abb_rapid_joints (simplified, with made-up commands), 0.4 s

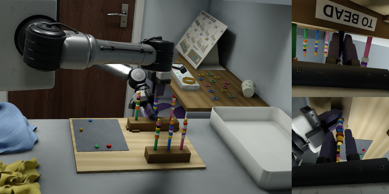R joints 83 -7 -103 58 90 -76 -121, 566 114 182, 0 0 -100, 10 -99 0, 19. L joints 48 37 -72 77 113 -42 -73, 564 126 77, 14 -80 -59, 99 17 0, 10. Torso joints 410. Base. Camera -179 -1295 831, 41 82 -39, 91 -40 11
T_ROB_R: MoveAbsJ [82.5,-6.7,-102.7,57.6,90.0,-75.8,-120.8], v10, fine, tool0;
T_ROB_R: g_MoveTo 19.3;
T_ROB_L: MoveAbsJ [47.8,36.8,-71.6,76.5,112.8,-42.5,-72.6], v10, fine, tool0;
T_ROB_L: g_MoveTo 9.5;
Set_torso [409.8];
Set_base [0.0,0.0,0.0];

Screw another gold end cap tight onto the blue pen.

T_ROB_R: MoveAbsJ [82.5,-6.8,-102.5,57.3,89.9,-76.1,-150.8], v10, fine, tool0;
T_ROB_R: g_MoveTo 7.3;
T_ROB_L: g_MoveTo 5.0;
Set_base [0.0,-0.1,0.0];
